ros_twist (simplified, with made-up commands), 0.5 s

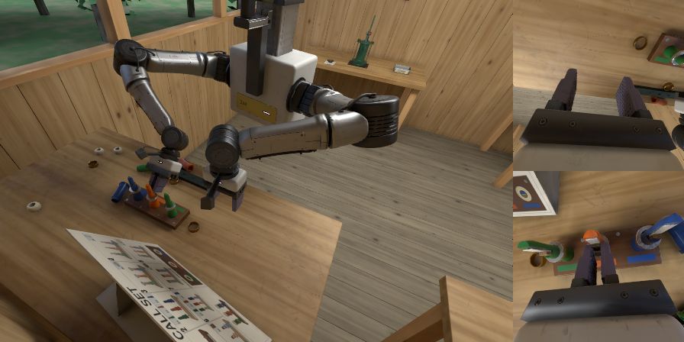R 573 -32 92, 71 15 -69, 20 -98 0, 11. L 524 242 200, 0 0 -100, 21 -98 0, 60. Base. Camera 828 548 692, -61 -43 -67, -62 78 6

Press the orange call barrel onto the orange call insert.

right_twist: {linear: {x: -0.004, y: -0.002, z: 0.000}, angular: {x: 0.01, y: 0.01, z: 0.00}}
right_gripper: {position: 0.037}
left_twist: {linear: {x: 0.000, y: 0.000, z: 0.000}, angular: {x: 0.00, y: 0.00, z: 0.00}}
left_gripper: {position: 0.060}
cmd_vel: {linear: {x: 0.000, y: 0.000}, angular: {z: 0.000}}
